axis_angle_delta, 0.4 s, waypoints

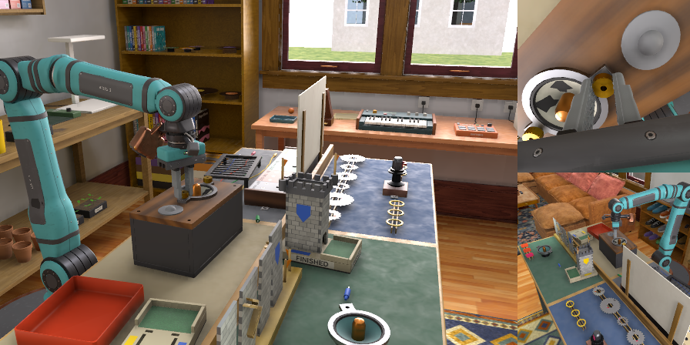R 458 -190 166, 0 0 -100, -73 -69 0, 21. Base. Camera 697 -1325 604, -4 95 -32, 100 5 0

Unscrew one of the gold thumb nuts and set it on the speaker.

position: 0.0 0.0 0.0; rotation: -0.03 -0.13 0.99 0.3; gripper: 3.1
base: 0.0 0.0 0.0
